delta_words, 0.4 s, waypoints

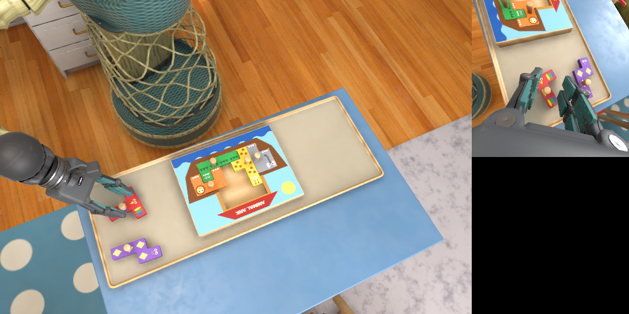R -237 778 217, 55 83 -11, -21 0 -98, 40. Camera 1694, 3 92 39, 100 -4 0

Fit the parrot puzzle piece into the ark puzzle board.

R right 3 up 1 away 3 cw 1
